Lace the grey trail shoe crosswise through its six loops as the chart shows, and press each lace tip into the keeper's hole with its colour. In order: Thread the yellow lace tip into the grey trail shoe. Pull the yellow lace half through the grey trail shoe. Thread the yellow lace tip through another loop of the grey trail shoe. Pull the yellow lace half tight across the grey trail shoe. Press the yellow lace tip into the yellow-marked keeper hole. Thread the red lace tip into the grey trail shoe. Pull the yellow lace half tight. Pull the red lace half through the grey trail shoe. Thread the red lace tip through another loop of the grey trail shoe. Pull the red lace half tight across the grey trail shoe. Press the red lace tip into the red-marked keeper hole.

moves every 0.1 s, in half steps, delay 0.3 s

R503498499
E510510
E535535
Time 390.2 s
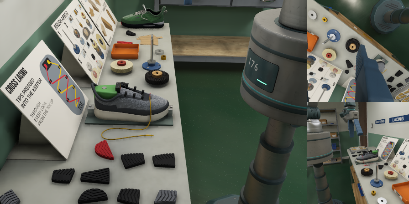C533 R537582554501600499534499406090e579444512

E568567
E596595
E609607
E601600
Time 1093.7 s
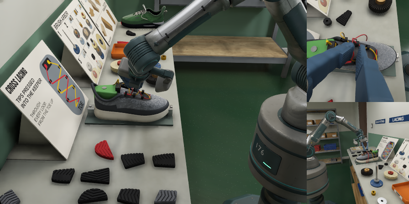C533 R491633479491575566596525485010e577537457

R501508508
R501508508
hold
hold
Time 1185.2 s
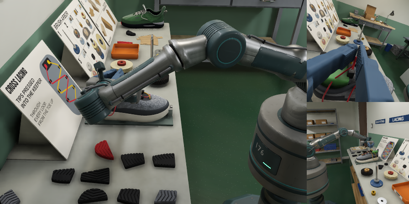C533 R477621481517512598599500483003e550578445

R506506507
R504506511
R504506511
R504506509
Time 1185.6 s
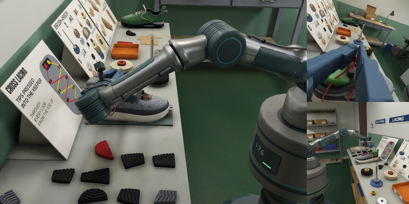C533 R477621481517512598599500483003e550578445

R504506507
R503502505
hold
hold
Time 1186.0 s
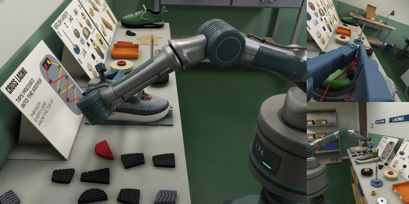C533 R477623483517512598599500483003e550577446

hold
hold
hold
hold
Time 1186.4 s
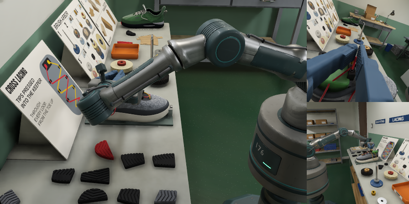C533 R477624484517512598599500483003e550578446

hold
R502500500
R502502500
R502502500
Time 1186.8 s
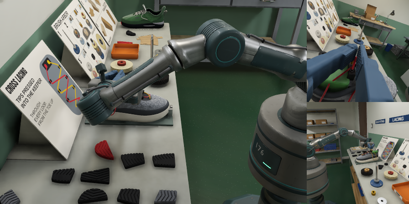C533 R477624484517512598599500483003e550577446

R504502501
R504502501
R502502500
hold
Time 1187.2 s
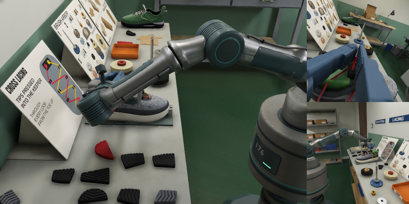C533 R477625484517512598599500483003e549578446

hold
hold
hold
hold
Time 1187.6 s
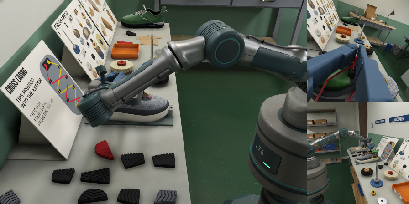C533 R477625484517512598599500483003e549578446

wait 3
R502500498
hold
R501500496
R501500494
R500500492
R500500490
hold
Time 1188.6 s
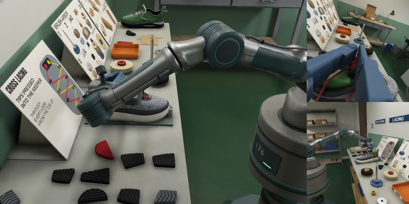C533 R477626484517512598599500483003e549579446

R500502492
hold
hold
hold
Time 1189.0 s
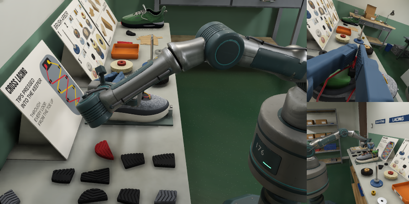C533 R477625483517511598599500483003e549579446

R501500494
hold
R500500492
R500500492
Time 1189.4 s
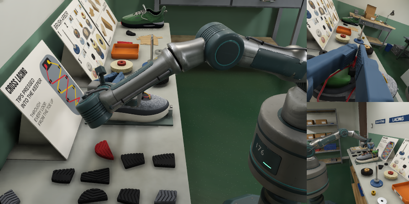C533 R477625483517511598599500483003e549580446

R500500492
R501500494
R501500494
R501500494
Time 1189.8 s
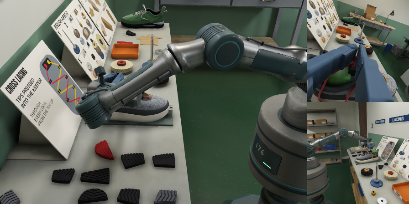C533 R477625482517511598599500483003e549580445

R501500494
hold
hold
hold
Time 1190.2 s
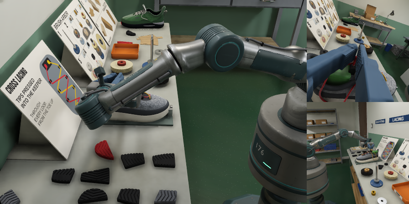C533 R477625481517511598599500483003e549580445

R502500498
hold
R502500500
hold
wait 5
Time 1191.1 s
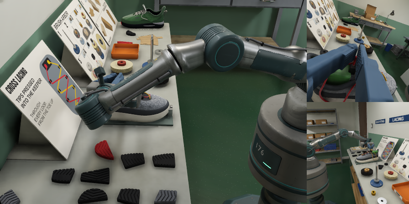C533 R477625481517512598599500483003e549580445

R502502500
R502506500
R502508500
R502508500
R502508500
R502508500
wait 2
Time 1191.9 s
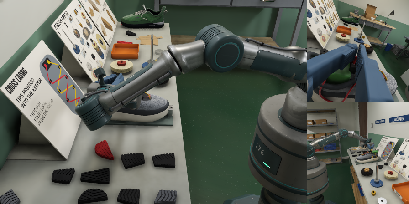C533 R477626481517512598599500483003e549581445

hold
hold
R502500500
R502498500
hold
R502496500
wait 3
R502498500
hold
hold
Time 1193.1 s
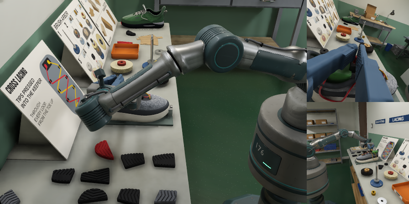C533 R477627481517512598599499483003e549581445

R502498500500500500504
hold
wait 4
R502492500
R504484499
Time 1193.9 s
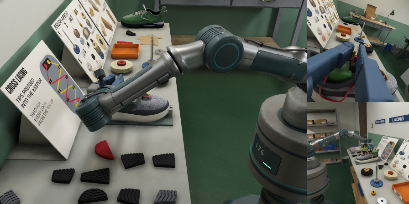C533 R477627481517512598599499483010e549581445

R504474497
R503468493
R503468491496500501500
R502470487492498501500
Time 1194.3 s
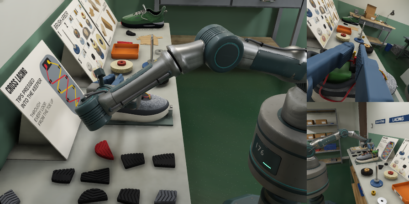C533 R477626481517512598599499483010e549580445

R501472482480496503500
R500478476470494505500
R502478473464492505500
R502480473462492503500
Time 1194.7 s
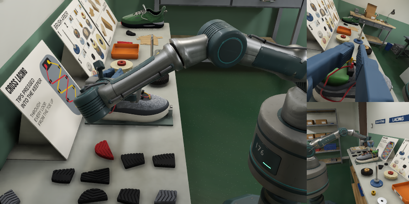C533 R476620479516515598599499484010e551576444

R501480472462494503500
R499482472462494504500
R500480472462494505500
R500478472462494505500
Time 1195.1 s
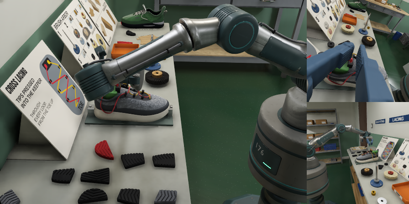C533 R476615473511538592599499489010e556566445

R500480470462494505500
R500480472466494504500
R501486482478496503500
hold
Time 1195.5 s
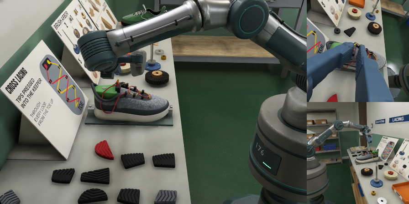C533 R476612468506559580600499493010e561557447

hold
hold
R504482490500500500540
R503466482500500500540
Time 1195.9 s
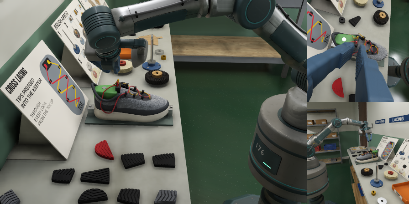C533 R475609463502574567600500497010e564552449

R503458476500500500540
R503460478500500500540
R503460478500500500540
R503464480500500500539
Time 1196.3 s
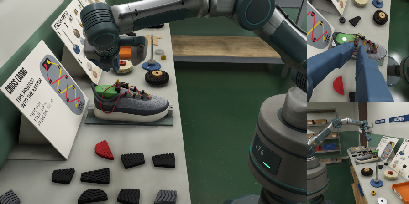C533 R475606461502574567600500497011e564553448

R504478488
hold
hold
hold
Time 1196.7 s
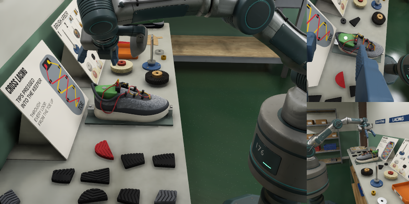C533 R475598456502575566600500497089e563555446

R502496500
hold
hold
hold
hold
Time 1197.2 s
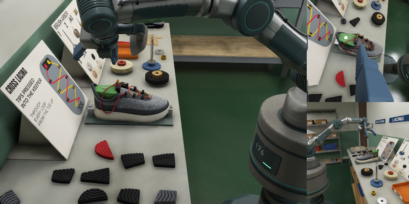C533 R475597455502575567600500497090e563556445

hold
hold
hold
hold
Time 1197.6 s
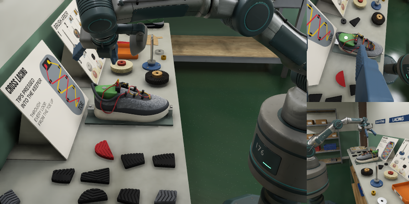C533 R475597455502575567600500497090e563556445

hold
hold
hold
hold
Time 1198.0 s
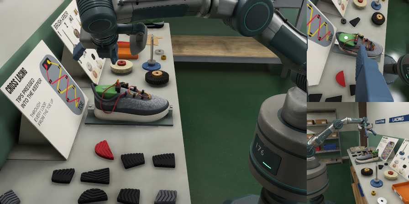C533 R475597455502575567600500497090e563556445

done
